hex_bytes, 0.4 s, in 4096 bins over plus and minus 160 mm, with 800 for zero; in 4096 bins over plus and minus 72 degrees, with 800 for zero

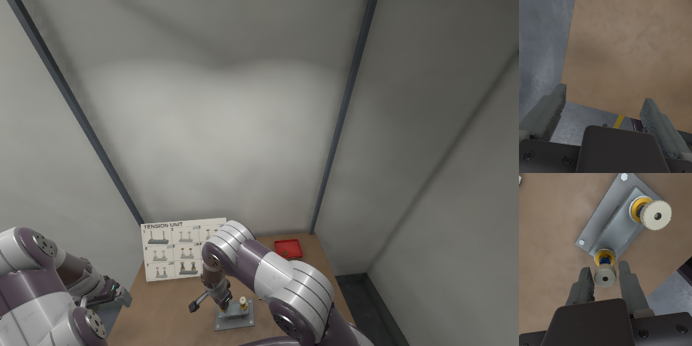R -149 816 283, 0 100 0, 78 -1 -62, 33. L -514 722 241, 0 100 0, 97 0 23, 94. Base. Camera 959, 0 56 83, 100 0 0

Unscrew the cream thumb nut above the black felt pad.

8037F78017FE804D38A55800800800800800800000800800800
